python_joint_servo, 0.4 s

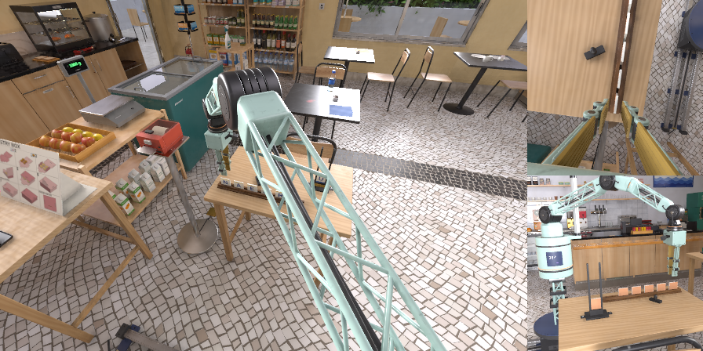R joints -41 68 53 -1 59 -48, 818 681 132, 0 -1 -100, -100 1 0, 32. Torso joints 205. Base. Camera 59 235 880, 70 22 -68, 30 -95 0
arm.servo_j([-0.715, 1.185, 0.931, -0.012, 1.034, -0.840])
arm.gripper.move(0.032)
torso.move(0.205)
base.move(0.000, 0.000, 0.000)

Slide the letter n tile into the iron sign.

arm.servo_j([-0.720, 1.205, 0.929, -0.001, 1.007, -0.842])
arm.gripper.move(0.031)
